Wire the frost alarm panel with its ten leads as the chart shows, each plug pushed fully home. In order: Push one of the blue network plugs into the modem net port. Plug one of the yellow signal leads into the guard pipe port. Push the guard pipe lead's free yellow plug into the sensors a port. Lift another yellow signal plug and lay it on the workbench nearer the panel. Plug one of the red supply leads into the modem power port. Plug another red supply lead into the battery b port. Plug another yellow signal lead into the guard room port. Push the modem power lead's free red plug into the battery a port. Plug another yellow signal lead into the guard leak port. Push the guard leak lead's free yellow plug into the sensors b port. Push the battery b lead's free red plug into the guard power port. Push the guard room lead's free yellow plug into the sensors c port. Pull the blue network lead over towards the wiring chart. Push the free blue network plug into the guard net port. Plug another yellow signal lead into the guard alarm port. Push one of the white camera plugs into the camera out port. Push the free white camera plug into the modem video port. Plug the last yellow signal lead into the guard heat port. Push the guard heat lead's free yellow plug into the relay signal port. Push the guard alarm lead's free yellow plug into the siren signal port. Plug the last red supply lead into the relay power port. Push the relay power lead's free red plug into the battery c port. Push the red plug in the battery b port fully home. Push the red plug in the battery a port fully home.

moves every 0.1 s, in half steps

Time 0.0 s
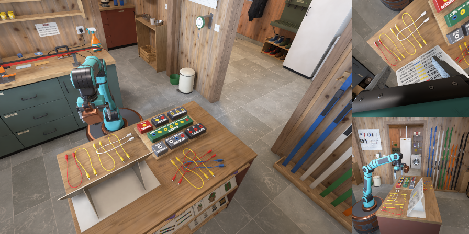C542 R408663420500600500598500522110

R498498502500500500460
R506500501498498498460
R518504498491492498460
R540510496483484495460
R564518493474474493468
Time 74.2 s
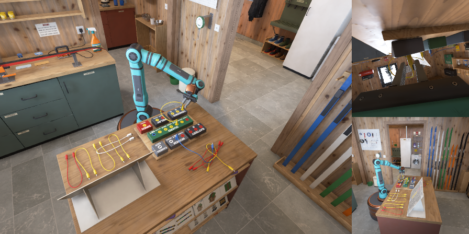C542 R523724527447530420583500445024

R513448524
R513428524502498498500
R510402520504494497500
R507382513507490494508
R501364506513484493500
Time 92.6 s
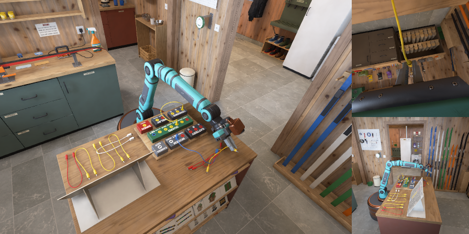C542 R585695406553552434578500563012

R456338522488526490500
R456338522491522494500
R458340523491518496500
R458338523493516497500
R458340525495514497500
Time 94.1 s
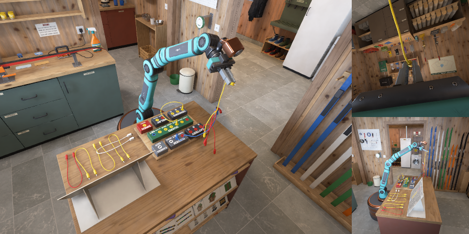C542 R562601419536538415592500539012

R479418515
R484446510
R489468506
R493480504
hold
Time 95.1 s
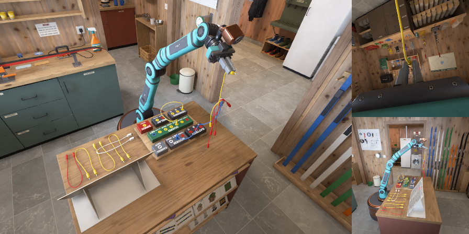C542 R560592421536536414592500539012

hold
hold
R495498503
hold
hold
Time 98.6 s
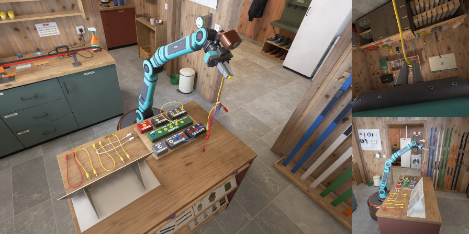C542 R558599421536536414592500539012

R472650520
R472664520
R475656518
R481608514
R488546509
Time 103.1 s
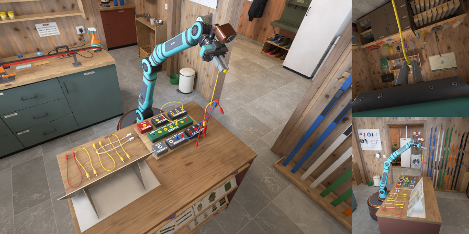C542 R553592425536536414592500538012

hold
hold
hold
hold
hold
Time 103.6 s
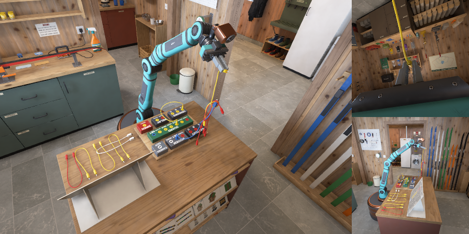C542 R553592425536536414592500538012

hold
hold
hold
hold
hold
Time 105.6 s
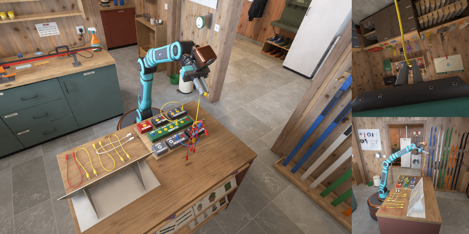C542 R531607400536538415592500538012

R427562425502496502500
R447572444504490501500
R480586474507482503500
R508598498507474505500
R535610521509468504500
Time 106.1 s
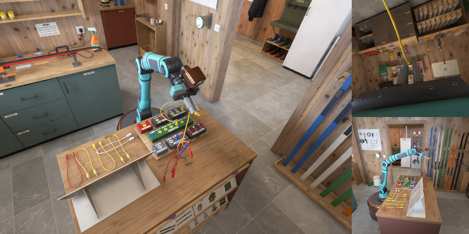C542 R525624392543541420588500548012

R551616536509464506500
R562624544509460506500
R568624551509460506500
R571626557509460506500
R576628560510460508500
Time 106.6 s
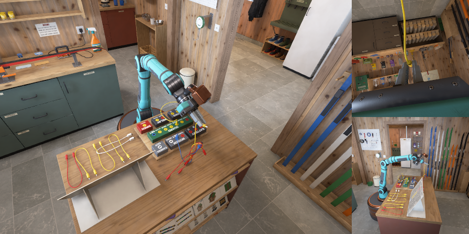C542 R536647400559547435574500567012

R578628561510460508500
R579628563510462510500
R579628565508462511500
R577628564508462511500
R577628565506462509500
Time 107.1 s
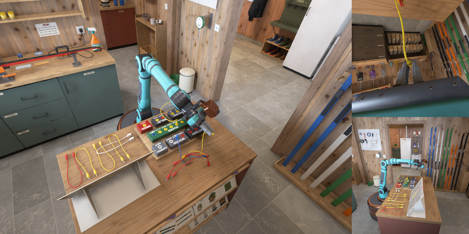C542 R554676413571556457551501586012

R577626564506464509500
R575624564506466507500
R574620562506466507500
R570618563504468507500
R570616563504468507500
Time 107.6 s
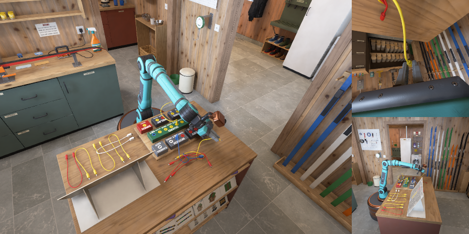C542 R569702425576561476530501595012

R569616563504470507500
R568616561504470507500
R563612558502472508500
R559604555501472506500
R553594548501476504500
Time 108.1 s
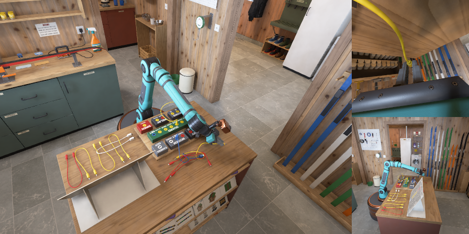C542 R583725437576565492510501599012

R546584541500480502500
R538570533500484502500
R528558525500488500500
R520544518500492500500
R513534514500494500500
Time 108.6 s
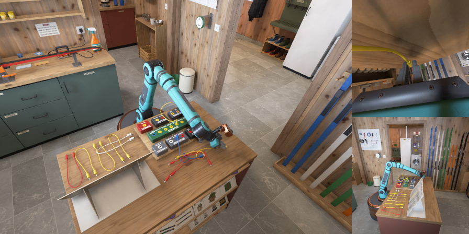C542 R590739443576566499500500600012

R508522509
R503512505500498500518
hold
hold
hold
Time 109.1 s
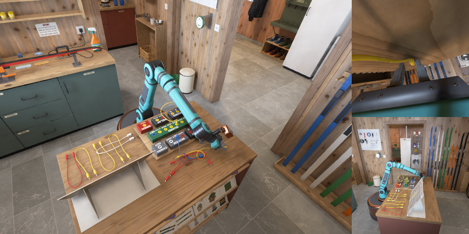C542 R591742444575566500499500600030

hold
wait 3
R500496500
hold
hold
hold
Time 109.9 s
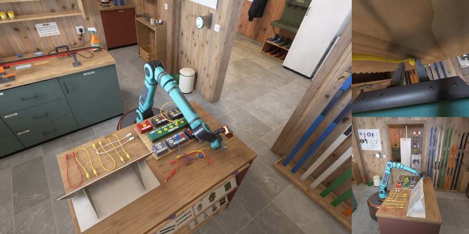C542 R591742443575566500499500600030

hold
R496490501
R496484501
R493472495501496504500
R487462486500492508500
R475454468500484520500
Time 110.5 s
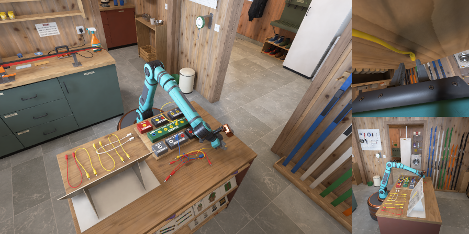C542 R590738443574567502498500600030

R459448451498474531500
R435450432493466546500
R409458415490462559500
R382468404484462571500
R362476400480464578500
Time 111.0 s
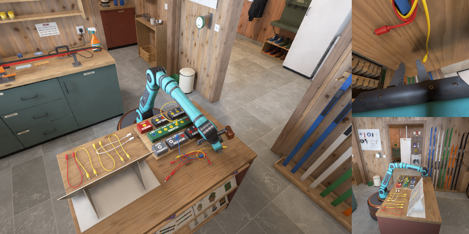C542 R575729427543590511473501596030

R346484402476470581500
R335488404472474581500
R329490405468478580500
R329488407466478579500
R330488409464476573500
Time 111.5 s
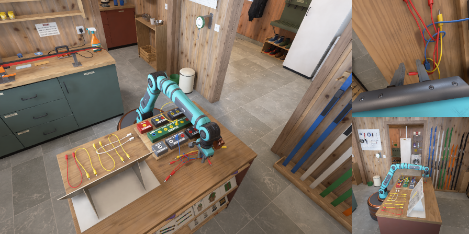C542 R542728407489599494456500590030

R332488413466472562500
R334486419471468549500
R337488426476462534500
R351496435486460519500
R366504448493460508500
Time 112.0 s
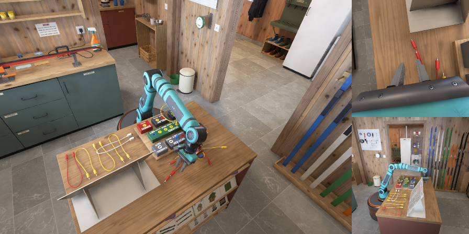C542 R510726391467590472436500576030

R394514461500466502500
R419518474502474498500
R450516484502482498500
R472514494
R487508499
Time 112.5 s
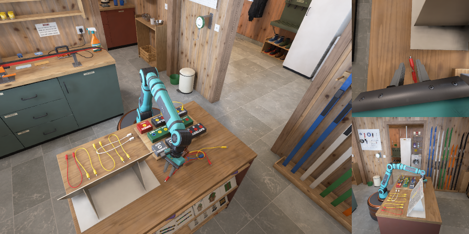C542 R497729386472591468425500566030

R494506501
R496502501
hold
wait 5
R500498502
hold
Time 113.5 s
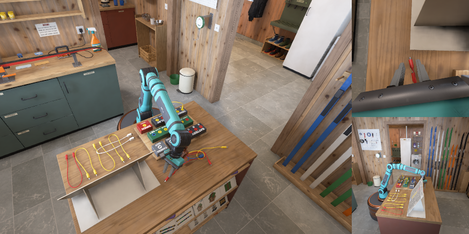C542 R496731386473591468424500566030

hold
R501506504500498500500
R503516504
R505532505500496500500
R507542503
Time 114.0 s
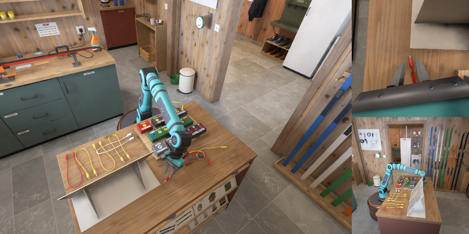C542 R497733386473591468424500565030

R505546503500496500500
R503544504
R500534502
R498526502
hold
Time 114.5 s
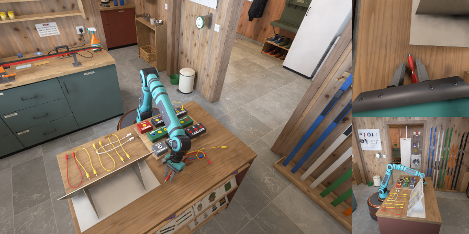C542 R498742387473591468423500563030

R498506502
R498500502
R498498502500500500470
hold
R498498500
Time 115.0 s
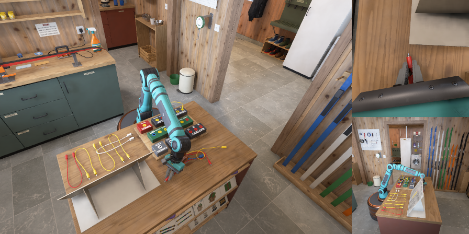C542 R498743387473591468423500563012

hold
R498496500
R498486502
R498474502
R498456502
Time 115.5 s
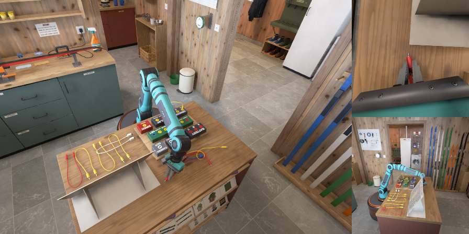C542 R498742387473591468423500563011

R498442502
R498442502
R498452502
R498470500
hold
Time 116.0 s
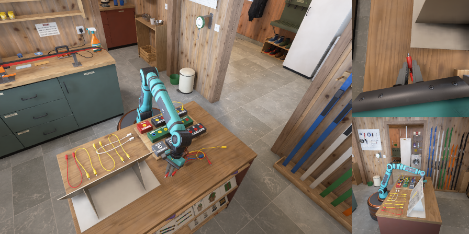C542 R498732387473591468423500563011

hold
hold
hold
R500492502
R501484504500504498500
R504474511504514497500
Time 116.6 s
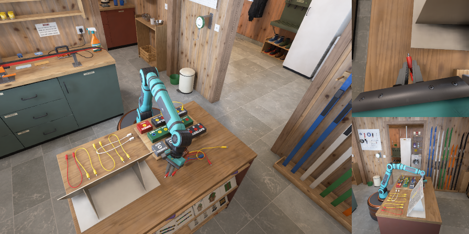C542 R498731387473591468423500564011

R508464519507528492500
R514454528510544490500
R520446537513560483500
R528440545513576477500
R533436552515586472500
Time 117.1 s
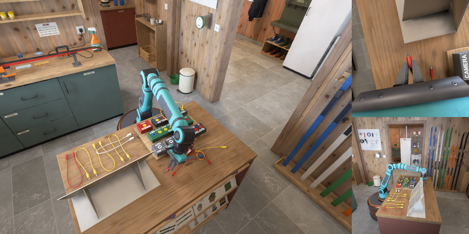C542 R501722392474595482447501585011

R536434556512594469500
R539434557509596467500
R539438557505598464500
R539444559500598463500
R536454566495598464500
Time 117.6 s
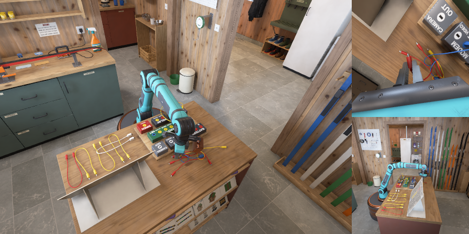C542 R509710403491600500512501599011

R534464573489598466500
R531474577483596469500
R529482580479596470500
R526488582476596472500
R524490583473598477500
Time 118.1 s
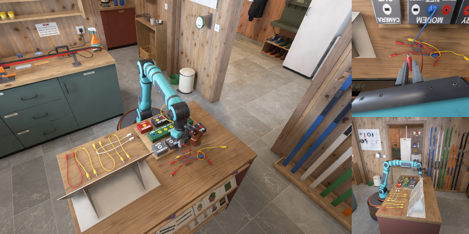C542 R516705418510599488572501569011

R520490584470598482500
R518490584468598484500
R513490583465596489500
R511490583464596493500
R510490584463596500500
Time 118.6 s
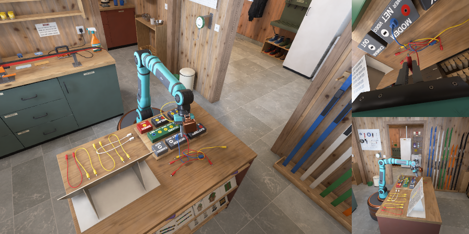C542 R519704435502592461600501506011

R509490582464596505500
R504494575464596512500
R500500566463594516500
R495508556460592525500
R494512548461590531500
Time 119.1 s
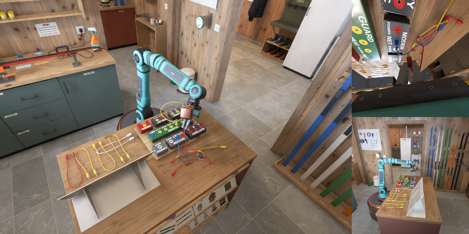C542 R520704448469580449586500449011

R494520540465586536500
R493528534471580539500
R494538528477568536500
R495548524484556532500
R494552518492540522500
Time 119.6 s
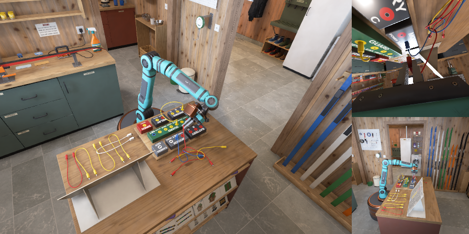C542 R519710456425555463543499410011

R495550513497526515500
R495540507
R497528505
R498516502
hold
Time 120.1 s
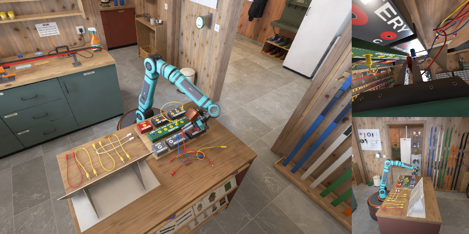C542 R519719458418549472533500405011

R498504500
hold
hold
hold
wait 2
R496502501498500500500
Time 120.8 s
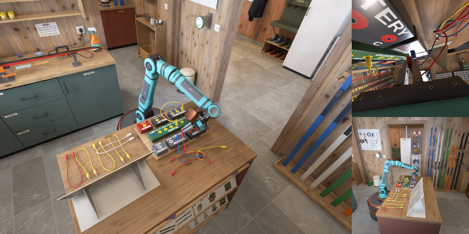C542 R519720458418550472533500405011

R496508501498500502500
R496512501
R496512503
R498512502
R498512502
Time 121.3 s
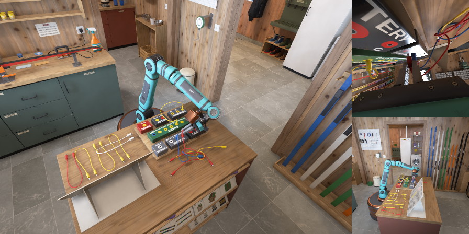C542 R519722458417548471533500405011

R498512500
R498512500
R496512501
R496512501
R498514500
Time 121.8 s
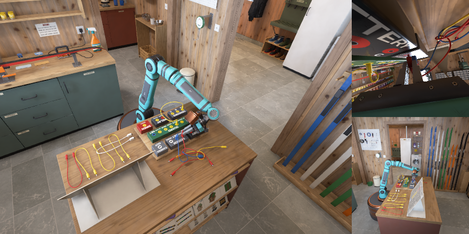C542 R519724458417548471533500405011

R498516500
R496520501
R496522501
R496520501
R498498500
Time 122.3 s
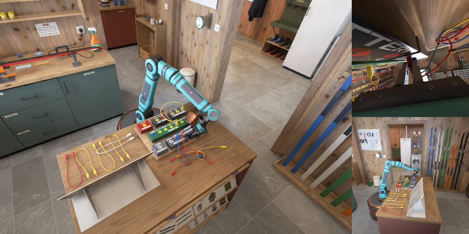C542 R519726458417547471533499405012

hold
hold
hold
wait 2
R496492501
hold
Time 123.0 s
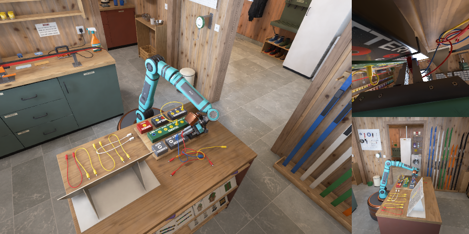C542 R519726457417549472532500405011

R496490501
hold
hold
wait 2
R498496502
R498500502
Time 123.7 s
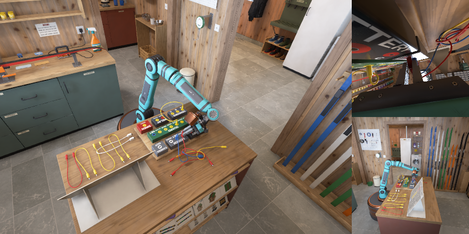C542 R519726457418549472533500405011

R498504502
R496508501500500500500
R496510501
R496508501
hold
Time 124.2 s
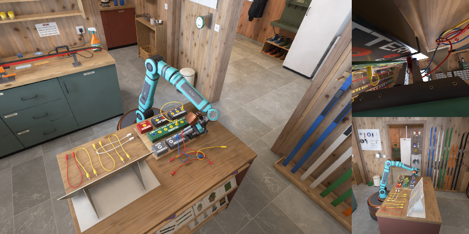C542 R519726458417548471533499405011

hold
hold
hold
R496502501
R496500501502500498513
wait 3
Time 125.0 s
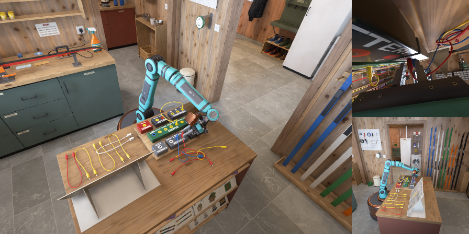C542 R519727457417549471533500405024

R498494502
R498494502498500500500
R500490502496500503500
R503488504
R507486505
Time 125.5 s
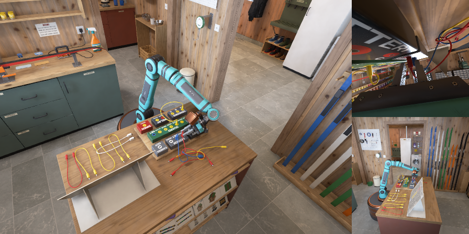C542 R519725458417547471533499405024

R514478507
R521466510
R525448511500498498500
R522430510502494498500
R515418501503484493500
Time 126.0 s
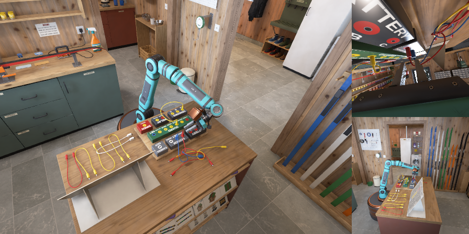C542 R524717459418548469534499406024

R505414493506470491506
R494420483509454484500
R485428477512438479500
R479440468519422475500
R478450464523410475500
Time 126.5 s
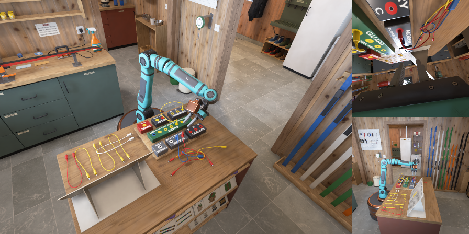C542 R523703455440561448566501425030

R476458464530404475500
R478462466530402477500
R476470464533404481500
R476476462532406485500
R472486457531408491500
